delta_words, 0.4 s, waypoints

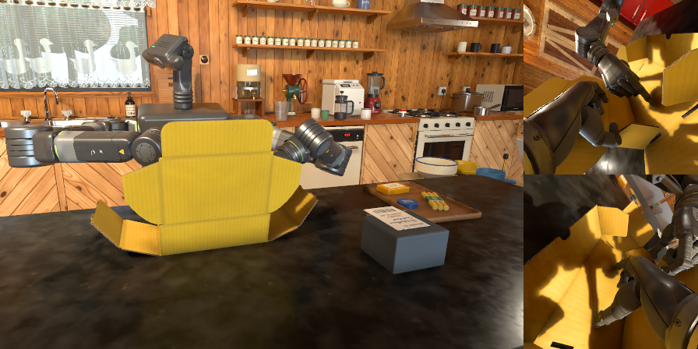R -123 341 755, 4 99 -15, 96 0 27, 74, tips 14 -14 122, 14 106 123, 6 43 75, -10 40 66, -21 39 59. L -32 268 724, -27 84 -47, 92 38 14, 28, tips 15 -18 107, 16 -78 108, 6 -43 75, -10 -41 66, -21 -39 59. Base. Camera 353, 0 27 96, 100 -1 0

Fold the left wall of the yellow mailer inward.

R left 3 down 17 tipaway 1 tipleft 1 close 15t505513503i502485504m500500500r500500500l500500500 L left 5 down 13 away 13 tipnear 2 open 3t506504500i500500500m500500499l500500500 B500500500
